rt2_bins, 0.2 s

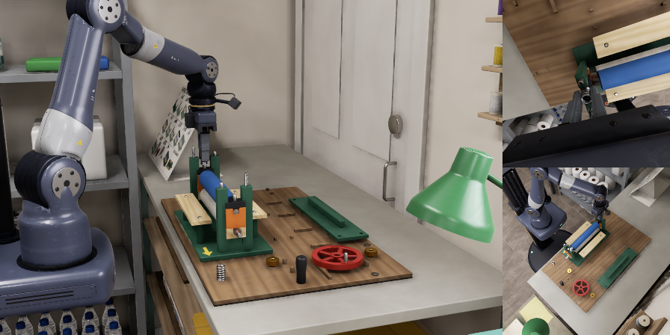R 436 241 1054, 0 0 -100, 0 -100 0, 18. Base. Camera 111 -1284 1415, 28 93 -25, 96 -29 -1

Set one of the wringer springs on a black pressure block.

0 128 128 123 128 128 128 221 128 128 128
